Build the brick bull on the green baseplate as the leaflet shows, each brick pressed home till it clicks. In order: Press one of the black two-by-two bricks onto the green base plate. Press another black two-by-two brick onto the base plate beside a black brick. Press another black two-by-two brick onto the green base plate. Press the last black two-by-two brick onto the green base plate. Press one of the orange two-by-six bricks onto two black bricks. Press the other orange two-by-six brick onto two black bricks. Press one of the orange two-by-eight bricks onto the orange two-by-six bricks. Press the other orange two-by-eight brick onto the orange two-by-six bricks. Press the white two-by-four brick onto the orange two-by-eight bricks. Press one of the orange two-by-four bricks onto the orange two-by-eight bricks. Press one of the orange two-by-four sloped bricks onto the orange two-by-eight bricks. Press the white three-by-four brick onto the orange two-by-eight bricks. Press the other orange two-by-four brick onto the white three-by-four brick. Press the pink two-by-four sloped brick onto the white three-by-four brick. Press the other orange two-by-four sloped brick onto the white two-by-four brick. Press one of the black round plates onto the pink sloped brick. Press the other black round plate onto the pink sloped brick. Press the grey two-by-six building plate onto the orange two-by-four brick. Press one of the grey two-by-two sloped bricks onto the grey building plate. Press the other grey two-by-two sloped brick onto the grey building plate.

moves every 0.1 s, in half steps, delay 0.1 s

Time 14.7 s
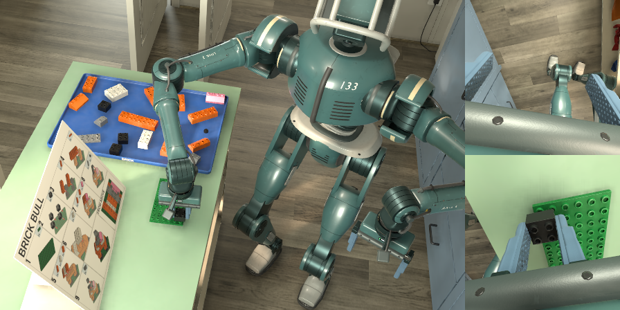C547 R490826488501599511400500507030e476757554 L605782429500600500418500557110e675738456

R498468506500502500500
R495486516501504498500
R493516525
R494528518501502498500
R497526508
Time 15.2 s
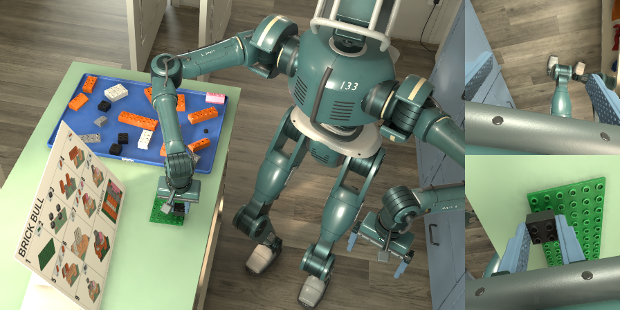C547 R489825492502599512400501509030e474757558 L605782429500600500418500557110e675738456

R500514500500502500500
hold
R500500500
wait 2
R500504500
R500506500
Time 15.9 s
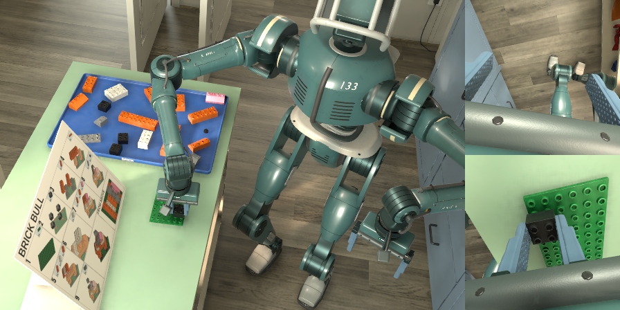C547 R489827492502599511400501509030e474758558 L605782429500600500418500557110e675738456

R500508500
R500508500
R500508500
R500508500
R500512500
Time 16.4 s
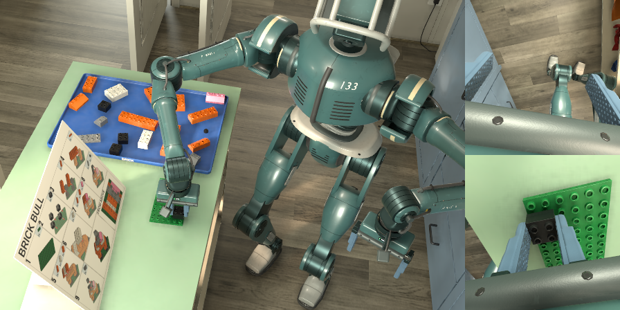C547 R489829492502599512400501510030e475758558 L605782429500600500418500557110e675738456

R500518500
R502522501
R502524501
R500526503
hold
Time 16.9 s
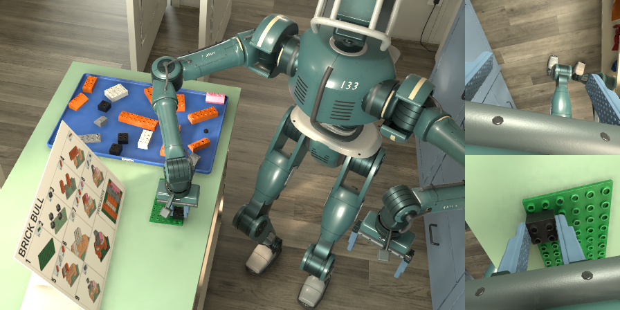C547 R489830492502599511400501510030e475759558 L605782430499600500418500557110e675738456

hold
R500512500
R500502500500500500510
R500500500500500500508
hold
hold
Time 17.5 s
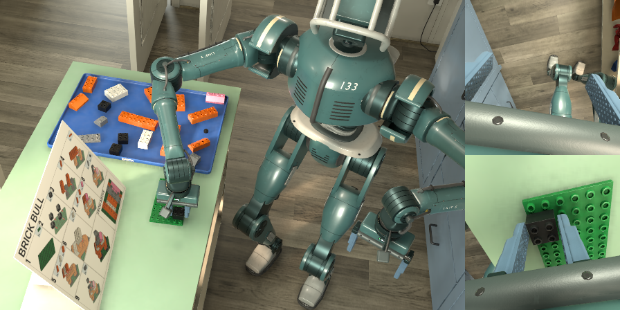C547 R489830492502599511400501510038e474759558 L605782429500600500418500557110e675738456

R500496500
R500476500
R496456505
R478458536498502499500
R458474571497504500505
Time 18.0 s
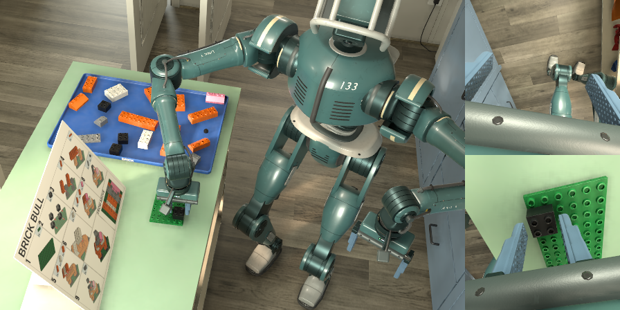C547 R488824493502599511400501510038e473756562 L605782429500600500418500557110e675738456

R443490592497504500500
R439498597497504500500
R438500596497504500500
R435500596494506501500
R432500594494506501500
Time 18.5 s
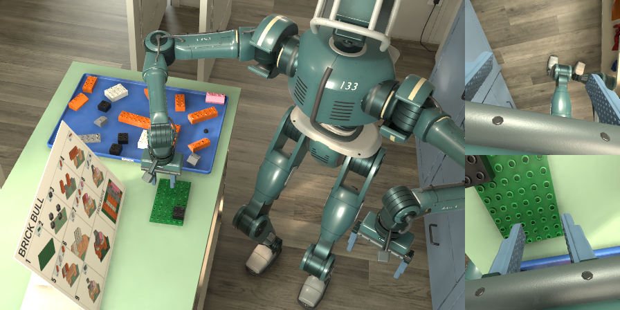C547 R473822517502600507401501514043e468754590 L605782429500600500418500557110e675738456

R428500591497504500500
R424500588497504500500
R420502585496506502500
R415502579496506502500
R411500571496504502500
